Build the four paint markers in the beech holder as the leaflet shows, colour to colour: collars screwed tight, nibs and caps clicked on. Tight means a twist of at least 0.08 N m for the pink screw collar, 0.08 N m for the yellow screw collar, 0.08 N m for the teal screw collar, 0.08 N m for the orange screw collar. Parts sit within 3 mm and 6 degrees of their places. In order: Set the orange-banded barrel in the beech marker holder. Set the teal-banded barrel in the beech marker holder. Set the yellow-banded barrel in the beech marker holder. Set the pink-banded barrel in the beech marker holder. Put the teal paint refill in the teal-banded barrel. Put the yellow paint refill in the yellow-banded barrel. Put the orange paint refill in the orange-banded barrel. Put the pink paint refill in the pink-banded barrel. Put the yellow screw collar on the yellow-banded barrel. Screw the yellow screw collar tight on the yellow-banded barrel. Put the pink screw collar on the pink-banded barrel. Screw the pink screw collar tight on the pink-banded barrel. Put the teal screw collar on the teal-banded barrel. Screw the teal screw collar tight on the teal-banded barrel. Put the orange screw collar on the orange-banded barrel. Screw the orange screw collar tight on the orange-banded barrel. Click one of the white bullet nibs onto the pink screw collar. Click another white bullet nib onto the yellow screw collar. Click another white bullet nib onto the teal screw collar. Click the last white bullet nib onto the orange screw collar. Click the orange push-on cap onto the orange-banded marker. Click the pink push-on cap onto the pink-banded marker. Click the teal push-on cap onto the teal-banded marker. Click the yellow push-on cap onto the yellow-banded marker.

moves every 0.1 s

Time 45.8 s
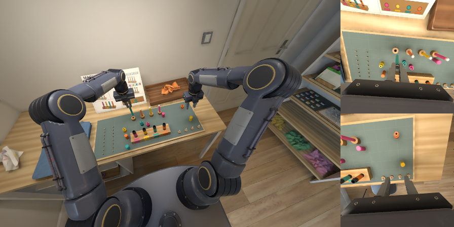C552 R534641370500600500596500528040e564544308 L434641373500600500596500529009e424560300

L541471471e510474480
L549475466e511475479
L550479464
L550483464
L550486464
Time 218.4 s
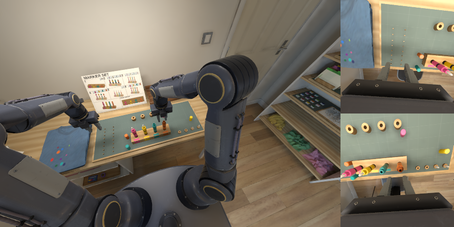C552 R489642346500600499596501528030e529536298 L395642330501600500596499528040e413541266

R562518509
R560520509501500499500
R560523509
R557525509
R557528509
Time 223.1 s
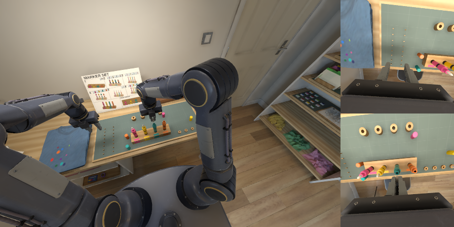C552 R475640345500600500596500528006e521538298 L395642330501600500596499528040e413541266

hold
hold
hold
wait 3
R501504500
R501508500
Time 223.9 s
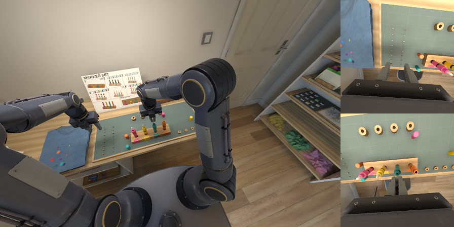C552 R475642345500600500596500528006e521539299 L395642330501600500596499528040e413541266

R501510500
R501508500
R501506499
R501506499
R501506499
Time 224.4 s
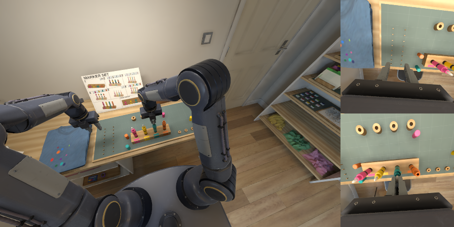C552 R475646345500600500596500528006e519540300 L395642330501600500596499528040e413541266

R501506499
hold
hold
hold
R501503500
R501507500
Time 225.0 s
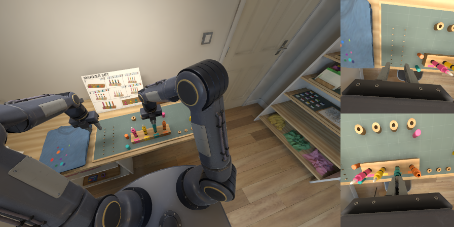C552 R475648345500600500596500528006e518541301 L395642330501600500596499528040e413541266

R501508499
R501507499
R501506499
R501508499
R502508499
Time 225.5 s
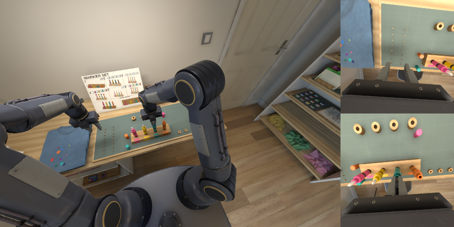C552 R475650346500600500596500528006e517542302 L395642330501600500596499528040e413541267

hold
hold
hold
R502503498
R502500498500500500524
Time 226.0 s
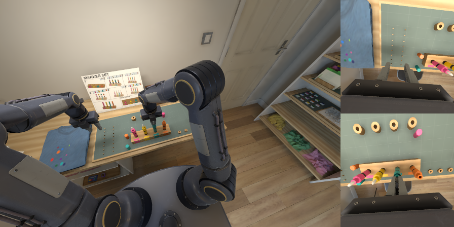C552 R475650346500600500596500528006e517541302 L395642330501600500596499528040e413541267

R502499499
hold
hold
hold
hold
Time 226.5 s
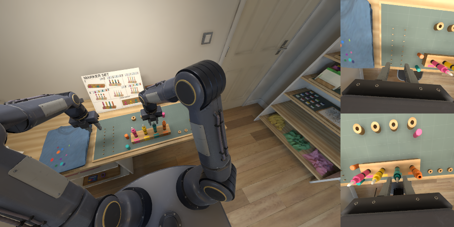C552 R475650345500600500596500528030e517541302 L395642330501600500596499528040e413541266

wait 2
R501492499
R502484499
R506477500
R513475501
R527483504
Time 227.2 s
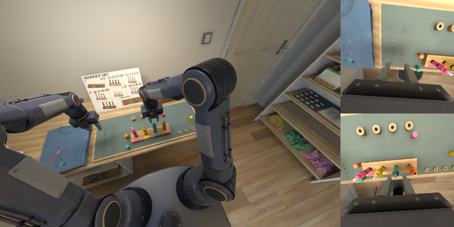C552 R477643346500600500596500528030e522538299 L395642330501600500596499528040e413541266

R540494506
R551504508
R557510509
R559514509
R558516508
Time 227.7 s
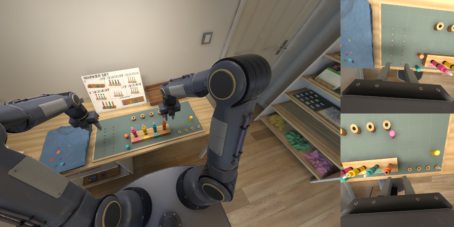C552 R503644350500600500596500528030e537536299 L395642330501600500596499528040e413541266

R558519509e518502507
R558521509
R557522509
R556523508
R555526509
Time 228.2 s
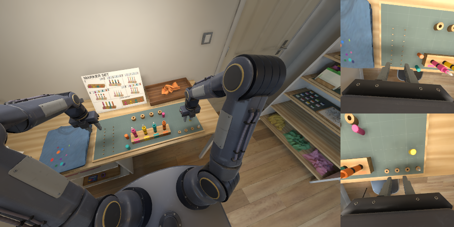C552 R532655355499600500596501528030e547538304 L395642330501600500596499528040e413541266

R552527508
R545527507
R534525505
R521520503
R511515501
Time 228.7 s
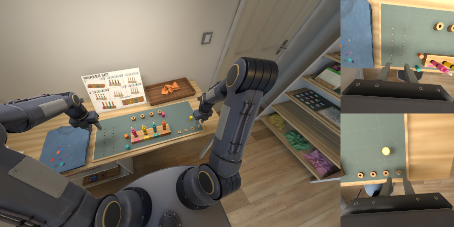C552 R553669358499600500596501528030e553545314 L395642330501600500596499528040e413541266

R504507499
hold
R500499499
hold
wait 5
R499499500
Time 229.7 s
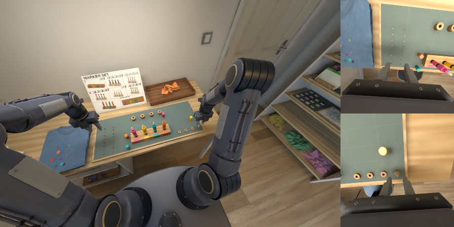C552 R554671358500600500596500528030e554546315 L395642330501600500596499528040e413541266

hold
R500499499
hold
R501500499
R500505499
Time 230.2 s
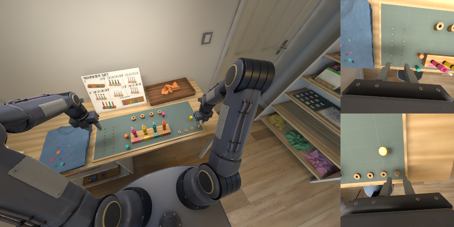C552 R554671358500600500596500528030e554546315 L395642330501600500596499528040e413541266

R500511500
R501517499
R501518500
R500514499
R500509499500499500470
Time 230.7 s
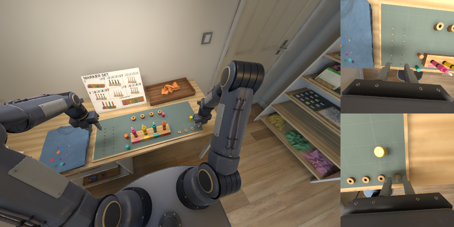C552 R553679358500600500596500528030e553551321 L395642330501600500596500528040e413541266

R500505499
R500502500
hold
hold
hold
hold
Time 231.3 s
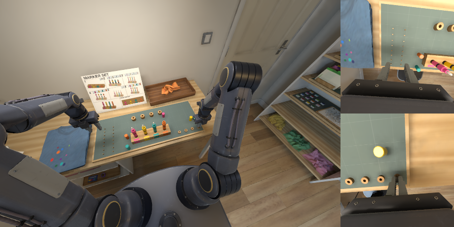C552 R553680358500600500596500528006e553552322 L395642330501600500596499528040e413541266

hold
hold
R501491499
R499481499
R493470498
R484465496
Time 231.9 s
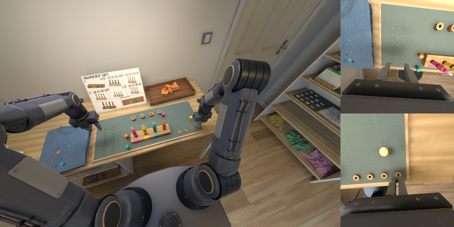C552 R552671358500600500596500528006e553547317 L395642330501600500596500528040e413541266

R469463494
R456463493
R447464492
R445468491
R443470491
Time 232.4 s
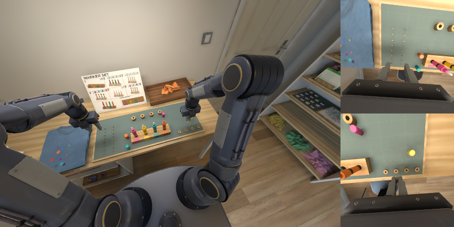C552 R527653355500600500596500528006e546538304 L395642330501600500596500528040e413541266

R441471491
R442473491
R441475491e474498491
R446481492
R454487492
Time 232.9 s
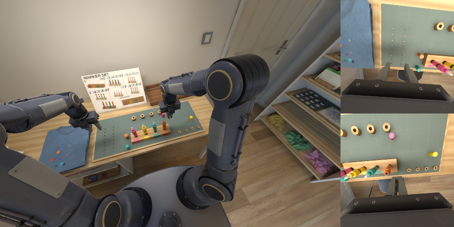C552 R498641351500600500596500528006e534536298 L395642330501600500596499528040e413541266

R468495494
R482502496
R492503498
hold
hold
hold
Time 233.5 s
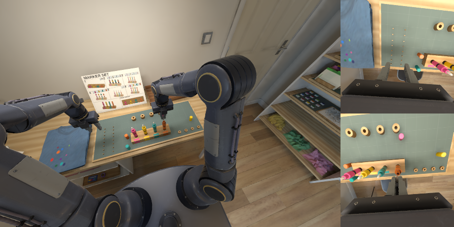C552 R490641350500600500596500528006e529537299 L395642330501600500596499528040e413541266

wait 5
R502500500
hold
hold
R501499499
hold
hold
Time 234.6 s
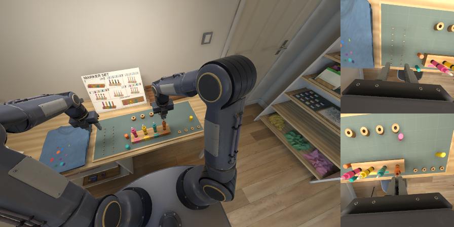C552 R491641350500600500596500528006e529537299 L395642330501600500596499528040e413541266

R501504499
R501508499
R501509499
R501508499
R501507499
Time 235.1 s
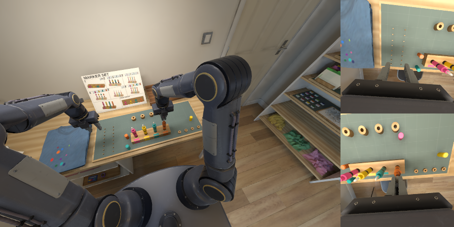C552 R491644350500600500596500528006e528538300 L395642330501600500596499528040e413541266

R501506499
R501506499
R500506500
hold
hold
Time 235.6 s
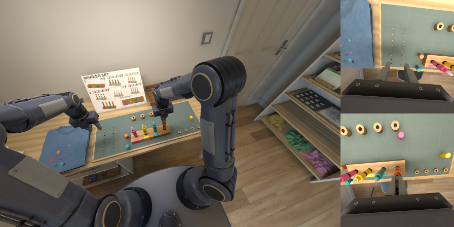C552 R491648350500600500596500528006e526539302 L395642330501600500596499528040e413541266

R501499499
hold
R501500499
R501503499
R501507499
R501508499
R501507499
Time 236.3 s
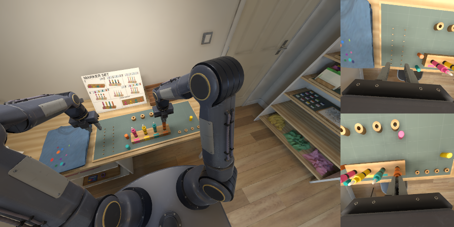C552 R491650350500600500596500528006e526539303 L395642330501600500596499528040e413541266

R501506499
R501508499
R501508499
hold
hold
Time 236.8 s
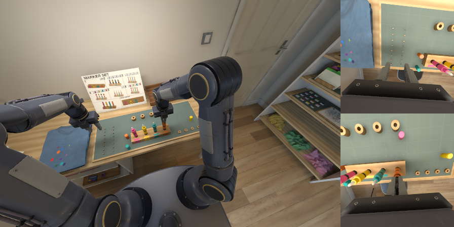C552 R491650351500600500596500528006e525540303 L395642330501600500596499528040e413541267

hold
R502503498
R502500498500500500524
R502499498
hold
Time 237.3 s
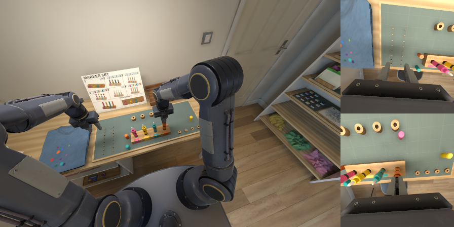C552 R491650350500600500596500528007e526539303 L395642330501600500596499528040e413541266

hold
hold
hold
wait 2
R500493499 L507504501500502501503
R501485499500500500510 L513510502500506501500
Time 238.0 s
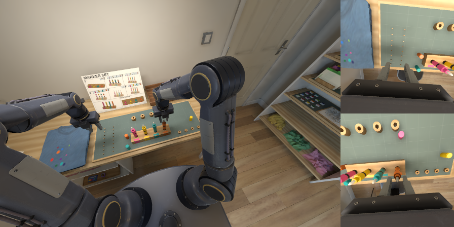C552 R491648350500600500596500528030e526539302 L397643330500600500597500526040e413541267

R505476502 L521516504500516500500
R512474505 L525518505500526500500
R525479511 L528519506500532500500
R539487517 L528520506500535500500
R549495522 L528520506500536500500
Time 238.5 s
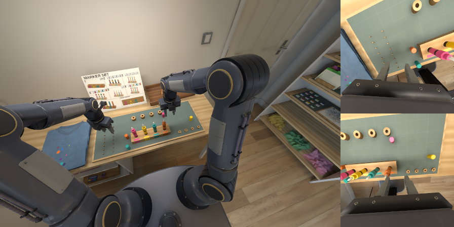C552 R503639356500600500596500528040e535536299 L410653333500600499597500476043e413543273

R552500524 L527520505501536500500
R553502524 L526520505501535500500
R553502524 L525521505500534500500
R548503522500501499500 L525523505500530500500
R538502518 L522524504500523500500
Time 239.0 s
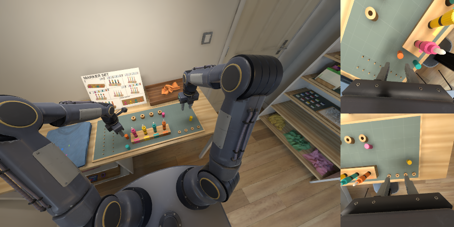C552 R528640368500600499596500528040e544538304 L423665336500600500567500426043e413549282

R526500511 L516520502500513500500
R517499506 L509514501500505500500
R508499502 L503507500
hold
hold
hold
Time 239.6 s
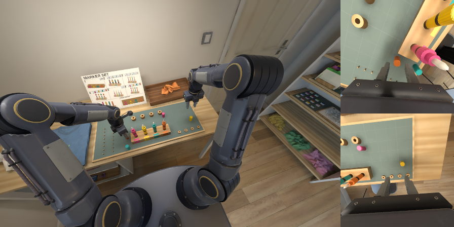C552 R535640371500600500596500528040e547539305 L426670337500600500561500421043e414552287

hold
hold
hold
R499499499
L499499499
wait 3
L501506499
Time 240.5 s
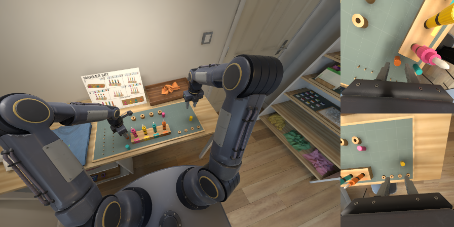C552 R534640371500600500596500528040e547539305 L426670337500600500561500421043e414552287

L501512500
L501518499
L500519499501500500500
L500516499
L500510499500500500473
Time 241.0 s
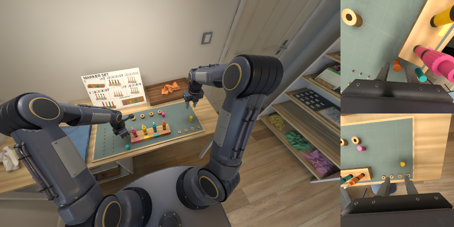C552 R534640371500600500596500528040e547539305 L426678337500600500561500421043e414556292

L500505499
L500502499
hold
hold
hold
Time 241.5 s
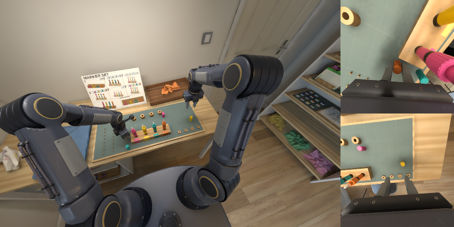C552 R534640371500600500596500528040e547539305 L426680337500600500561500421021e414557293

hold
hold
L500500499501500500494
hold
hold
L500491499
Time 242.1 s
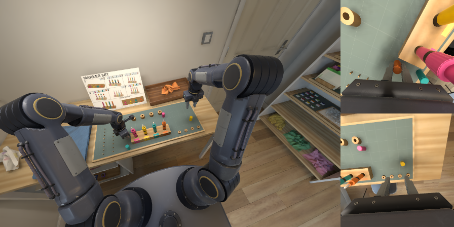C552 R534640371500600500596500528040e547539305 L426680337500600501561501421021e414557293

L501481499
L502466500499499500500
L504454500499498500500
L509446501498496501500
L513441502497494502500
